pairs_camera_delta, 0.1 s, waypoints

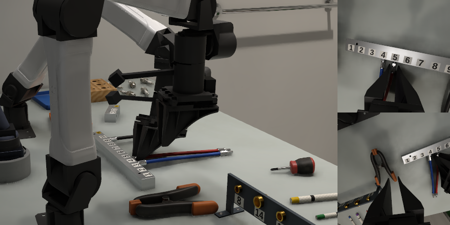R -10 48 1045, -4 96 29, -30 -29 91, 21. L -68 93 1225, -17 99 -1, -46 -7 89, 19. Camera 1278, 2 -95 -30

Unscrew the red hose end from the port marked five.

R: position x=+0 y=+0 z=+0 rotation rx=-0.2 ry=-0.8 rz=+0.2 grip=+1 | L: position x=+1 y=+2 z=+3 rotation rx=-25.6 ry=+3.2 rz=-13.1 grip=+1
